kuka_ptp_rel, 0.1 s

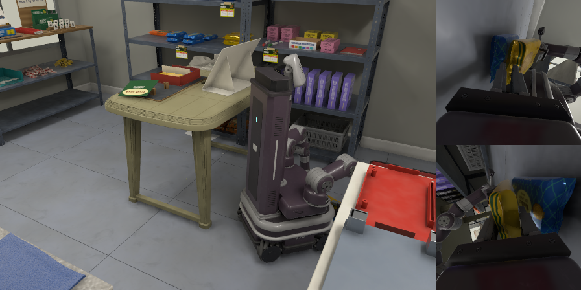R joints -6 71 43 72 -81 -75 -97, 353 53 93, 2 96 -28, 0 -28 -96, 45. L joints 38 80 52 28 -132 -86 -74, 356 208 59, -1 -96 -29, -1 -29 96, 14. Torso joints 48. Base. Camera -807 -1428 1370, 25 86 -45, 96 -28 1

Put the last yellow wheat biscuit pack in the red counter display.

R: PTP_REL {A1 0.81, A2 -2.75, A3 0.61, A4 2.25, A5 -0.77, A6 0.07, A7 -0.13}
R: GRIP(35.5)
L: PTP_REL {A1 1.24, A2 0.73, A3 -1.48, A4 -0.50, A5 -1.17, A6 -1.19, A7 0.59}
L: GRIP(13.6)
